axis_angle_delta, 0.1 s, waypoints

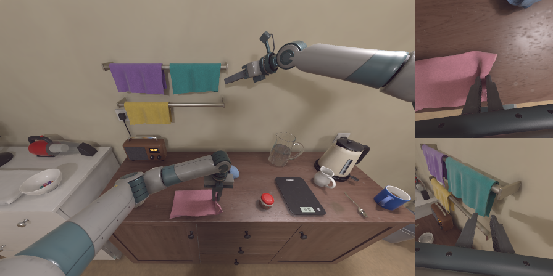R 819 -106 654, 66 62 -43, 68 -73 0, 30. L 542 -45 148, 0 4 -100, 0 -100 -4, 11. Base. Head 0 35. Camera 145 -2 802, 82 0 -58, 0 -100 0

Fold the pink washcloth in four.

right position: 0.0 0.0 0.0; rotation: -0.64 -0.72 0.28 0.2
left position: 0.0 2.8 2.7; rotation: -0.99 0.12 0.00 3.6; gripper: 0.9
base: 0.0 0.0 0.0
head: -0.1 0.0
